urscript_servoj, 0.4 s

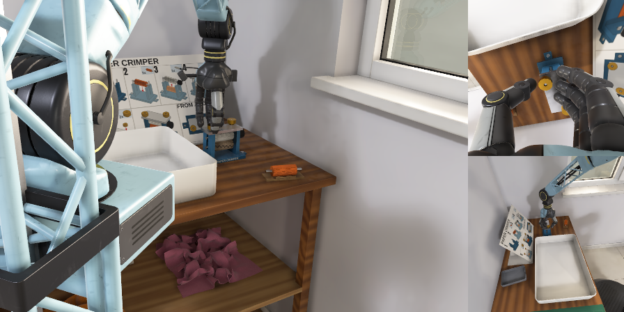R joints -3 45 6 87 -5 48 -24, 808 86 122, -1 0 -100, 83 56 -1, 36, tips 0 -30 176, 30 28 178, 0 29 178, -30 28 178. Torso joints 475. Camera -387 -409 522, 88 31 -36, 35 -94 4
servoj([-0.0493, 0.7914, 0.0985, 1.5168, -0.0917, 0.8456, -0.4201])
rq_move(195)
set_thumb([0.000, -0.030, 0.176])
set_index([0.030, 0.028, 0.178])
set_middle([0.000, 0.029, 0.178])
set_ring([-0.030, 0.028, 0.178])
set_torso([0.475])

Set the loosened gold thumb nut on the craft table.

servoj([-0.1820, 0.7928, -0.0978, 1.5141, 0.0885, 0.8500, 0.2482])
set_thumb([0.000, -0.031, 0.176])
